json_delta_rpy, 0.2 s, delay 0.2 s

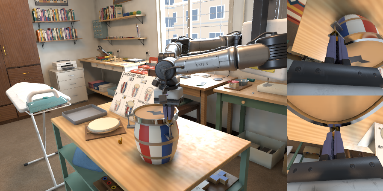R 590 36 233, 0 0 -100, 76 -65 0, 3. L 658 228 233, 0 0 -100, 76 -65 0, 3. Base. Camera 904 927 536, -21 -94 -29, -97 23 -7

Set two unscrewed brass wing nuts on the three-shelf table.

{"right": {"position": {"x": -3.8, "y": -5.6, "z": 15.0}, "grip": 0.00}, "left": {"position": {"x": -4.9, "y": 0.1, "z": 14.2}, "grip": 0.00}}
